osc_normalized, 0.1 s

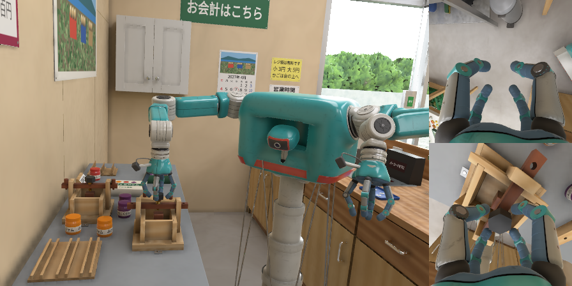R 518 -221 930, 1 1 -100, -81 -59 -1, 47, tips 0 -30 123, 30 0 123, 0 30 123, -30 0 123. L 421 408 1029, 40 13 -91, 11 -99 -9, 44, tips 0 29 123, 29 0 123, 0 -29 123, -29 0 123. Base. Camera 1294 633 1332, -76 -62 -19, -64 77 6

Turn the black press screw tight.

[0.000, 0.000, 0.000, 0.000, 0.000, -0.014, 0.38, 0.000, 0.000, 0.000, 0.000, 0.000, 0.000, 0.000, 0.000, 0.000, 0.000, 0.000, 0.000, 0.000, 0.000, 0.000, 0.000, 0.000, 0.000, 0.29, 0.000, 0.000, 0.000, 0.000, 0.000, 0.000, 0.000, 0.000, 0.000, 0.000, 0.000, 0.000, 0.000, 0.000, 0.000]
